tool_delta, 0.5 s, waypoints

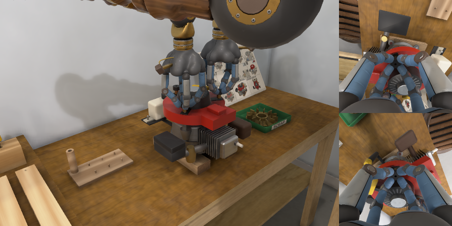R 163 387 952, 0 100 0, -66 0 -75, 19, tips 0 -19 177, 20 -1 177, 1 19 177, -19 0 177. L 34 391 850, 0 100 0, -100 0 -7, 19, tips 0 19 177, 19 0 177, 0 -20 177, -19 0 177. Base. Camera 1373, -2 45 89, 100 4 0

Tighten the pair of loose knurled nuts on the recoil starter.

R500500499500500602485t500522486i466503477m498467477r533499477 L500500498500500603485t500478486i467500477m500532477r533500477 B500500500
